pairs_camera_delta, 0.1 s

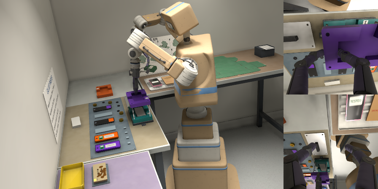R -5 -202 2087, 14 98 16, 99 -14 2, 68, tips 0 -43 146, 0 42 147. L -38 -18 1811, 1 95 31, 17 31 -94, 25, tips 0 21 146, 0 -20 145. Base. Camera 810, -12 -91 -39

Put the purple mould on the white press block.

R: position x=+0 y=+0 z=+0 grip=+1 thumb thumb_x=+0 thumb_y=+0 thumb_z=+0 index index_x=+0 index_y=+0 index_z=+0 | L: position x=+1 y=+1 z=+0 rotation rx=-0.5 ry=+0.2 rz=-0.2 grip=-15 thumb thumb_x=+0 thumb_y=-28 thumb_z=-14 index index_x=+0 index_y=+36 index_z=-18 | base forward=+0 left=+0 turn_left=+0.0
